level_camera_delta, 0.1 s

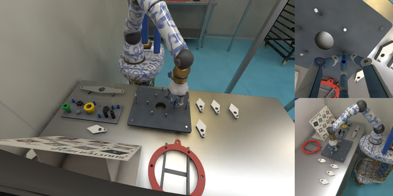R 139 531 462, 1 100 1, 98 -1 -18, 10, tips 0 -14 146, 11 6 146, -12 6 146. Base. Camera 620, -1 73 68, 100 1 0

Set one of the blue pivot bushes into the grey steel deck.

R500505500500500500490t500509496i489494494m510494494 B500500500
